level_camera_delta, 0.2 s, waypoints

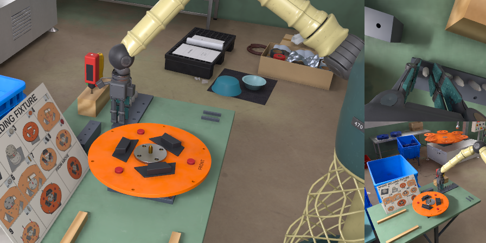R -151 874 1478, 0 100 -1, 22 1 98, 29. Base. Camera 911, 4 51 86, 100 -9 0

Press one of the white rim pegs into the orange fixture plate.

R500500500500500500471 B500500500
